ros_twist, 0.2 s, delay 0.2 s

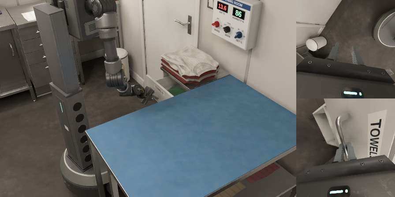R 371 -295 700, 75 -16 -65, 63 -13 76, 12. L 453 341 980, 26 0 -97, -91 -34 -24, 38. Base. Camera -814 -1602 1959, 53 62 -58, 74 -67 -4

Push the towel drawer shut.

right_twist: {linear: {x: 0.096, y: -0.020, z: 0.000}, angular: {x: 0.00, y: 0.00, z: 0.00}}
right_gripper: {position: 0.000}
left_twist: {linear: {x: 0.000, y: 0.000, z: 0.000}, angular: {x: 0.00, y: 0.00, z: 0.00}}
left_gripper: {position: 0.038}
cmd_vel: {linear: {x: 0.000, y: 0.000}, angular: {z: 0.00}}
